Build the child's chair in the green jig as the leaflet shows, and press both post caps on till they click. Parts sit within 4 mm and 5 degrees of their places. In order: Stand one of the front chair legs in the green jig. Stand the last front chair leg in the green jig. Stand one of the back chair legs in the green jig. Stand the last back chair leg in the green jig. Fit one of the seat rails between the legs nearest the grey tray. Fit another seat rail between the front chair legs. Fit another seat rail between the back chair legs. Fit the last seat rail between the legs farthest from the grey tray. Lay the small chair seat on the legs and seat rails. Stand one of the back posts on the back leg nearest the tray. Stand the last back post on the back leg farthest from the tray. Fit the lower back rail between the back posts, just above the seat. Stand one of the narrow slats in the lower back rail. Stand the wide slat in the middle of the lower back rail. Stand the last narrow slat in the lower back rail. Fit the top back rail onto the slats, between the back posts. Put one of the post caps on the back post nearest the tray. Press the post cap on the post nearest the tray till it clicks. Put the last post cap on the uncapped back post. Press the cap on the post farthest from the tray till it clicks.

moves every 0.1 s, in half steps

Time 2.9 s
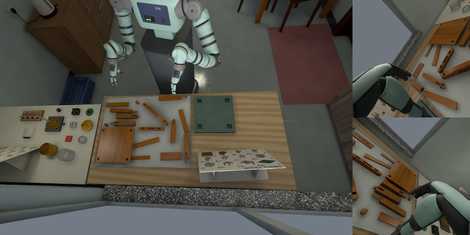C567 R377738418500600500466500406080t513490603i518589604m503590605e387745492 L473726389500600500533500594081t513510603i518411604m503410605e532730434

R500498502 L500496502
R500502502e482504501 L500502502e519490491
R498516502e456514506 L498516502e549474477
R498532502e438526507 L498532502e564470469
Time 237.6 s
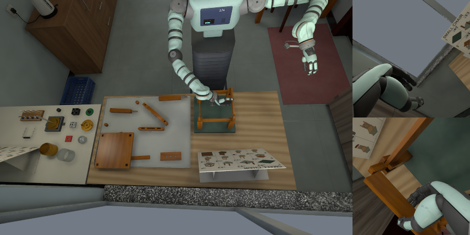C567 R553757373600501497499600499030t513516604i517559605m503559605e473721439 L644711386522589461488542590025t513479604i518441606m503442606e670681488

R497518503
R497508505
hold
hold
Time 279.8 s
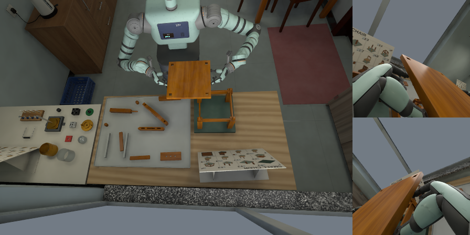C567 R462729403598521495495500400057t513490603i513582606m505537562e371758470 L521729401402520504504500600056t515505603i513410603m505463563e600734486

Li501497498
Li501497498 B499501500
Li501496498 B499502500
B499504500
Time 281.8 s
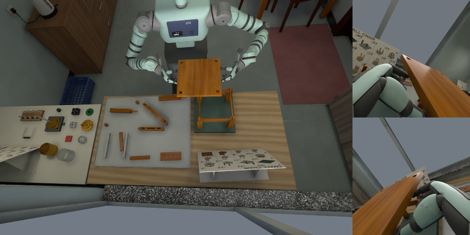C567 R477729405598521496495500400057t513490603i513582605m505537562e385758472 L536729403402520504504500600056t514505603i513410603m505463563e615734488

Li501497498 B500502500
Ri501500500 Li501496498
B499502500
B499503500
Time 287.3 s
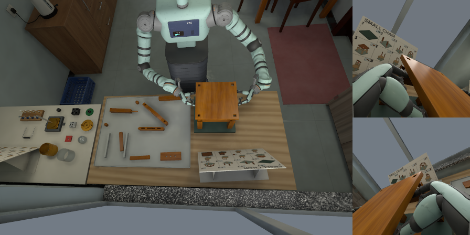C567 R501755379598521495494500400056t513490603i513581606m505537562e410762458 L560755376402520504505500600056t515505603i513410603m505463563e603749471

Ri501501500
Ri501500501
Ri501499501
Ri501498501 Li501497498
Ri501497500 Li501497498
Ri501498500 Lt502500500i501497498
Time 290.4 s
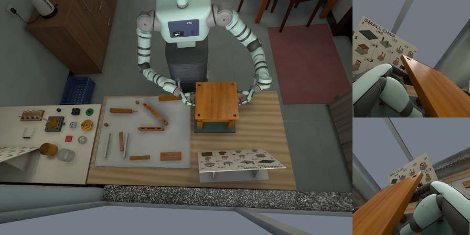C567 R501755379598521495494500400055t513490603i513579606m505537562e409762458 L560755376402520504505500600056t514505603i513410603m505463563e603749471

Li501497498
Ri501500500 Li501496498
Ri501501500
hold
Ri501501500
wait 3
Ri501501500
Li502497498
Li502497498
hold
Lt503500500i501497498
Li501497498
Ri502501500 Li501497498
Li500497498
Li500497498
Li500497498
Li501496498
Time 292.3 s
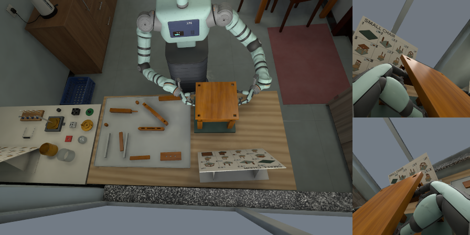C567 R501755379598521495494500400057t513490603i513582606m505537562e409762458 L560755376402520504504500600056t515505603i513410603m505463563e603749471

Ri501501499 Lt502501500
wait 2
Ri501500500
Ri501499501 Lt501500500
Ri501498501
Ri502497501
Li500497498
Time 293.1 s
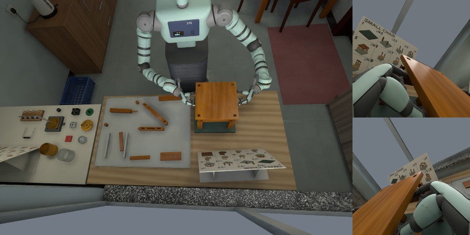C567 R501755379598521495494500400056t513490603i513581606m505537562e409762458 L560755376402520504504500600057t514506603i513409603m505463563e603749471

hold
R498496502i501498500
R497496497498496498500 L497496503500498500500i501497498
R496496493498494500500 L497496505500496500500i501497498
Ri501499501 Li501497498
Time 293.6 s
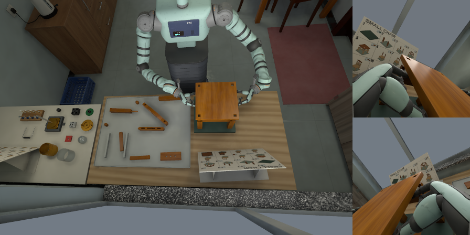C567 R501755378598520497497500400055t513490603i513578606m505537562e408760455 L560755376402520503503500600057t514506603i513410603m505463563e603749472

Li501497498
R498496502i501499501 Li501497498
Li501497498
Li501496498
Ri501500500
Ri501501500
hold
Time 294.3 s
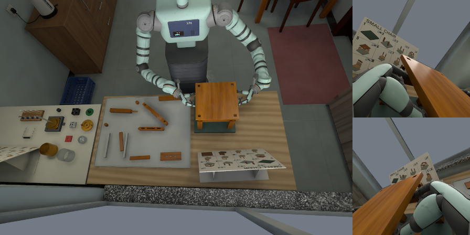C567 R501756378598521497497500400055t513489603i513579606m505537562e407760455 L560755376402520503503500600057t514506603i513409603m505463563e603749472

Ri502502499 Lt502500500
hold
Ri502502499
Ri501502500
Ri501501500 Li502497498
Ri501499501 Li502497498
hold
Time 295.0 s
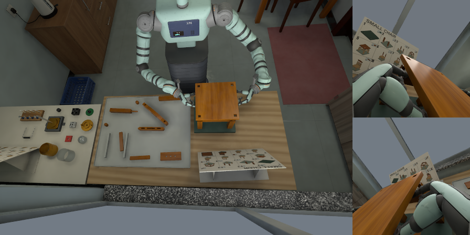C567 R501756378598521497497500400056t513489603i513581606m505537562e407760455 L560755376402520503503500600057t514505603i513409603m505463563e603749472

Ri501498501 Li501497498
hold
Ri501499500
hold
Ri501500500 Li500497498
Ri501501500 Li500497498
Li500497498
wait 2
Li501497498
Ri501501500 Li501497498
Li501497498
Li501497498
Li501497498
Li501497498
Li501497498
Li501497498
Li501497498
Li501497498
Ri502501500 Li501497498
Li501497498
Li501497498
Li501497498
Ri501501500 Li501497498
Li501497498
Li501497498
Li501497498
Li501497498
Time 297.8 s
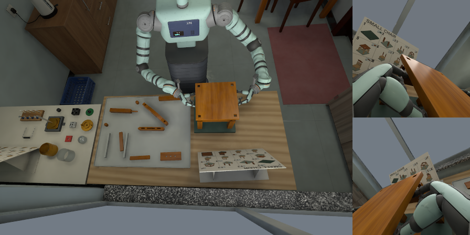C567 R501756378598521497497500400057t513490603i513582606m505537562e407760455 L560755376402520503503500600056t514505603i513410603m505463563e603749472

Li501497498
Li501497498
Li501497498
Li501497498
Li501497498
Li501497498
Li501497498
Li501496498
hold
Ri501501499
Li501497498
Li501497498
Ri501500500 Li501497498
Li501497498
Ri501498501 Li501497498
Ri501498501 Li501497498
Ri501497501 Li501497498
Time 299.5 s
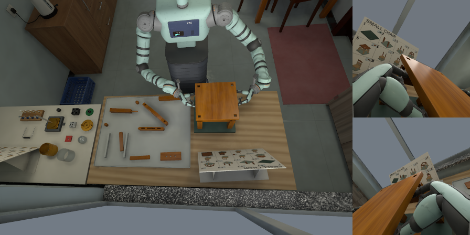C567 R501756378598521497497500400056t513490603i513581605m505537562e407760455 L560755376402520503503500600057t514505603i513409603m505463563e603749472

Ri501497501 Li501497498
Li501497498
Li501497498
Li501497498
Li501497498
Lt503500500i501497498
Ri502500500 Li501496498
hold
Ri502501500
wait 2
Lt502500500
Ri501500500
hold
Li501497498
Li501497498
Li501497498
Li501497498
Li501497498
Li501497498
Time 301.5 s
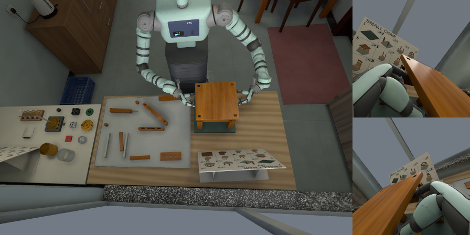C567 R501756378598521497497500400056t513490603i513580606m505537562e407760455 L560755376402520503503500600057t515506603i513410603m505463563e603749472

R498502502 L497502503i501496498
R499510504 L496510501
R497514505 L498514500
R497516503 L497516503
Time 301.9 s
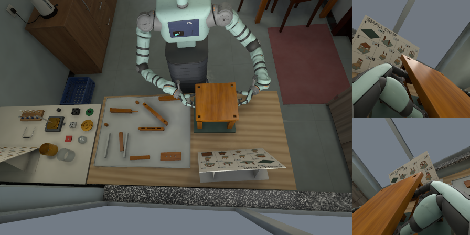C567 R500758378598521497497500400056t513490603i513580606m505537562e407760455 L560758376402520503503500600057t515506603i513409603m505463563e601750472

R497516503 L497516505
R497516503 L498516502
R497516503i501499500 L498516502i500497498
R495516503 L497516503i500497498
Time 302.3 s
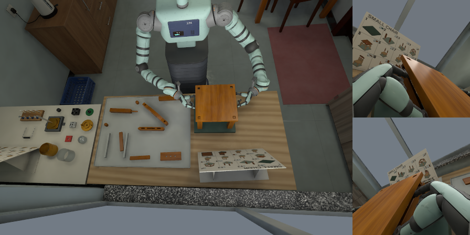C567 R500763378598521497497500400056t513490603i513580606m505537562e406760455 L560763376402520503503500600057t515506603i513409603m505463563e599752471

R495516503 L497516503t501500500i500497498
R497516503 L498516502
R498516502 L498516502i501497498
R498514502 L498514502i501497498
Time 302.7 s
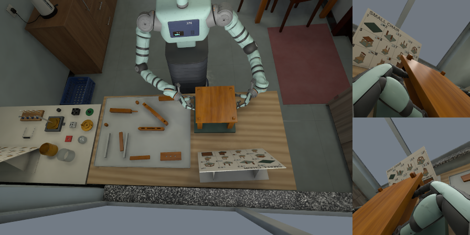C567 R500768378598521497497500400055t513490603i513579606m505537562e406759455 L560767376402520503503500600057t514506603i513409603m505463563e597754471

R498508502i501499501 L498506502i501497498
Ri500504500 L497500503t499503501i500499500
Ri499508498 Lt498504501i500501500
Ri499509498
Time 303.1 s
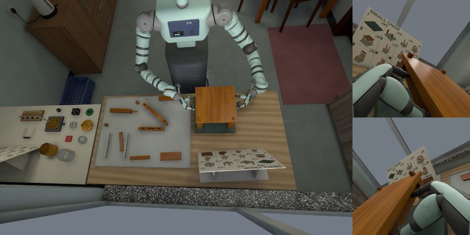C567 R500769378598521497497500400057t513490603i514583606m505537562e406759455 L560769376402520503503500600060t514509603i513410603m505463563e597754471

Lt498502500
L498496502498500500500t499501500
R497498503
R494498501
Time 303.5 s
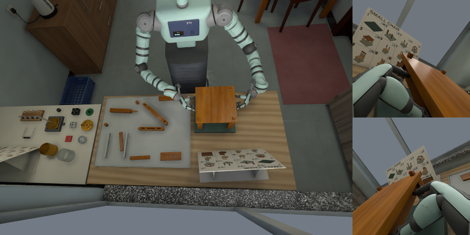C567 R500769378598521497497500400060t513490603i513589604m505537562e406759455 L560769376402520503503501600061t513510603i513411603m505463563e597754471

hold
hold
hold
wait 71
R482492504 L515492501
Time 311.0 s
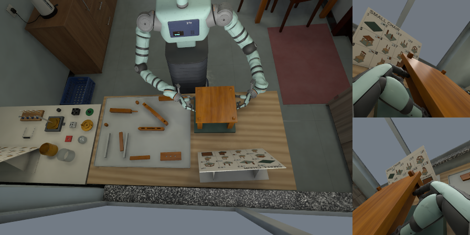C567 R499769378598521497497500400060t513490603i513589604m505537562e405759454 L560769376402520503503501600061t513511603i513411603m505463563e597754471

R466484503 L533484501
R456474504 L541472501
R454466504 L543464501
R462468504500500498500 L535468502
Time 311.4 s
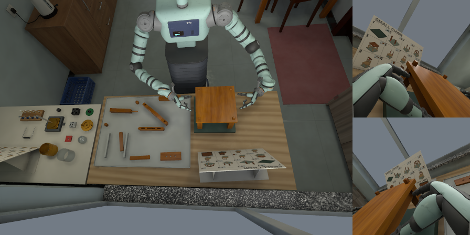C567 R490764378598521497497500400060t513490603i513589604m505537562e397755455 L570763376402520503503501600061t513511603i513411603m505463563e600751470

R472474504 L525476503
R486486503 L513486501
hold
hold
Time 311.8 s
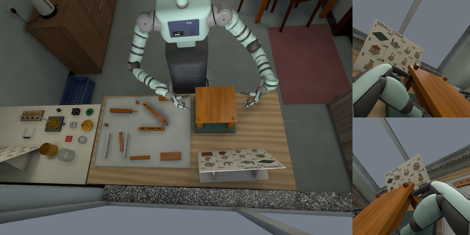C567 R487762378598520497497500400060t513490603i513589604m505537562e393753455 L572761376402520503503501600061t513511603i513411603m505463563e602749470

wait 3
L496498501
L494498501
L496498501
hold
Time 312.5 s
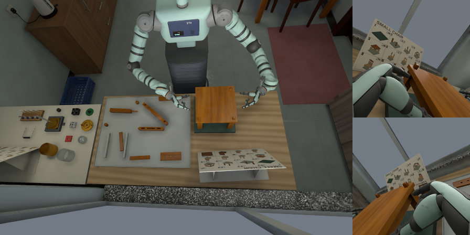C567 R487762378598520497497500400060t513490603i513589604m505537562e393753455 L572762376402520503503501600061t513511603i513411603m505463563e602749469

hold
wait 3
Li500500501m500500504
Li502500501m499498519
Li504500501m499479536
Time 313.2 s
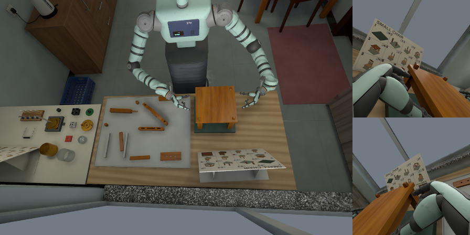C567 R487762378598520497497500400060t513490603i513589604m505537562e394753455 L572762376402520503503501600061t513511603i514410604m504464574e602749469

Lm499452537
Lm500450524
Lm499469508
Lm499485500
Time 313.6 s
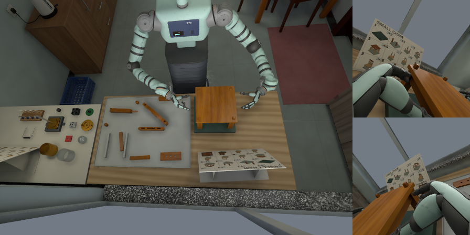C567 R487762378598520497497500400060t513490603i513589604m505537562e393753455 L572762376402520503503501600081t513511603i517411604m504415606e602749469

hold
hold
Ri501500500m500500505
Ri502500500m499503519
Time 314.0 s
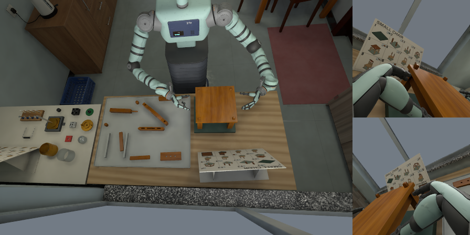C567 R487762378598520497497500400060t513490603i513589604m505537563e393753455 L572762376402520503503501600081t513511603i517411604m503411605e602749469

Ri504500500m498522537
Ri504501500m499543538
Rm499550524
Rm500531507
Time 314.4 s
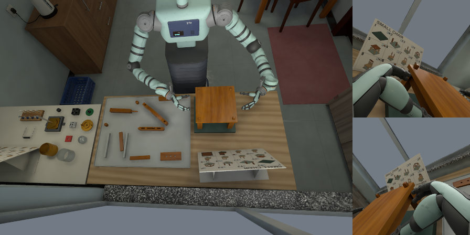C567 R487762378598520497497500400080t513490603i518590604m503579606e394753455 L572762376402520503503501600081t513511603i517411604m503411605e602749469

Rm500517499
hold
hold
Rm500502500
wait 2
